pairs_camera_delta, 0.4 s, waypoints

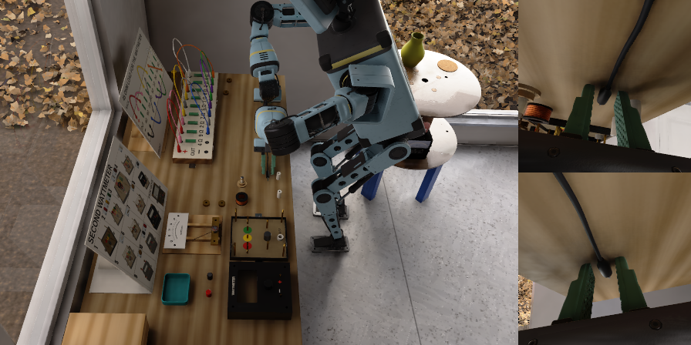R 30 -310 2182, -4 7 100, -100 -3 -4, 24. L 33 -5 1906, -3 99 15, 100 3 3, 23. Base. Camera 1420, 4 -67 -74

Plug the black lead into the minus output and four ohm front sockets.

R: position x=+0 y=+1 z=+1 rotation rx=-0.2 ry=+0.3 rz=+0.4 grip=-24 | L: position x=+0 y=+1 z=+0 rotation rx=+0.4 ry=-0.5 rz=-0.4 grip=-23 | base forward=+0 left=+0 turn_left=+0.0
